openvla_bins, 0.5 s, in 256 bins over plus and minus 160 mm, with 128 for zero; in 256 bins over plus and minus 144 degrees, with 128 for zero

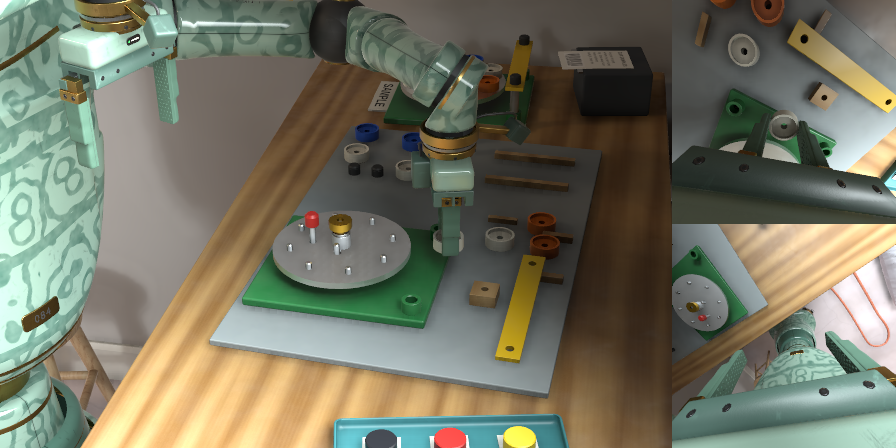R -215 -95 1163, 3 86 51, -57 44 -70, 110. L 140 15 1393, 4 86 51, 1 51 -86, 37. Base. Camera 794, -4 -86 -51

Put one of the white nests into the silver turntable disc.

128 128 128 128 128 128 255 54 127 99 128 128 128 66 128 128 128
